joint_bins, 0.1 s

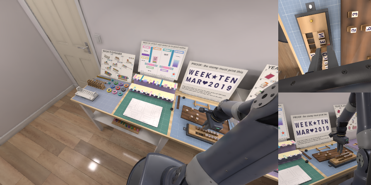R joints 22 29 102 1 48 62, 418 -142 80, 1 0 -100, 100 9 1, 14. Torso joints 465. Base. Camera 16 181 686, 65 24 -72, 35 -94 0

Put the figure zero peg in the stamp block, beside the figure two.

130 125 135 128 125 133 0 128 128 128 128
